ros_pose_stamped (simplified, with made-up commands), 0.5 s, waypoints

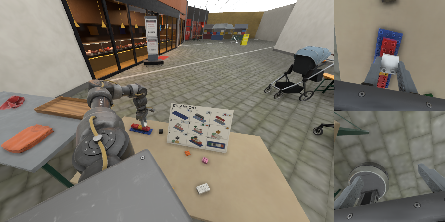R 487 -398 162, 0 0 -100, 0 -100 0, 110. L 309 719 92, 0 -1 -100, -77 -64 1, 31. Base. Head 56 36. Camera 98 73 693, 45 67 -59, 83 -55 0
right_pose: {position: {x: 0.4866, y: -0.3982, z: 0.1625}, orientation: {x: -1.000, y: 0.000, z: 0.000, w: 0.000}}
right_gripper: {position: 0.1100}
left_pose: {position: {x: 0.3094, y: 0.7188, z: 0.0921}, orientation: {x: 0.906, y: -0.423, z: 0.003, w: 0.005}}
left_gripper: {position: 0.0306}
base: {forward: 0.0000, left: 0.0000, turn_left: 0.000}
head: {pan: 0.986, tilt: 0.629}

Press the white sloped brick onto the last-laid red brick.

right_pose: {position: {x: 0.4867, y: -0.3985, z: 0.1622}, orientation: {x: -1.000, y: 0.000, z: 0.000, w: 0.000}}
left_pose: {position: {x: 0.3073, y: 0.7308, z: 0.0814}, orientation: {x: 0.908, y: -0.420, z: -0.001, w: 0.001}}
left_gripper: {position: 0.0217}
